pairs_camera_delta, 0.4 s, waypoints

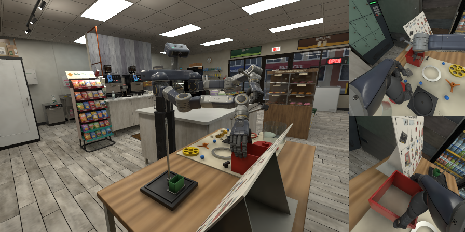R 325 153 709, 22 97 6, -59 19 -78, 96, tips 16 -19 119, 21 117 116, 4 115 120, -12 114 117, -28 113 95. L 421 -69 922, -38 91 18, -12 -24 96, 13, tips 17 -27 106, 18 -67 107, 6 -44 74, -10 -40 66, -21 -39 60. Base. Camera 1314, -4 -97 -22

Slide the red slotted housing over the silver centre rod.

R: position x=+1 y=-19 z=-5 rotation rx=+0.5 ry=+0.1 rz=-0.3 thumb thumb_x=-1 thumb_y=+25 thumb_z=+6 index index_x=+0 index_y=-18 index_z=+6 middle middle_x=+0 middle_y=-13 middle_z=+3 ring ring_x=+0 ring_y=-5 ring_z=+2 little little_x=-1 little_y=-2 little_z=+2 | L: position x=+0 y=+0 z=+0 rotation rx=-0.1 ry=-0.5 rz=-0.2 grip=+1 thumb thumb_x=+1 thumb_y=+1 thumb_z=+1 index index_x=+0 index_y=+0 index_z=+0 middle middle_x=+0 middle_y=+0 middle_z=+0 ring ring_x=+0 ring_y=+0 ring_z=-1 little little_x=+0 little_y=+0 little_z=-1 | base forward=+0 left=+0 turn_left=+0.0
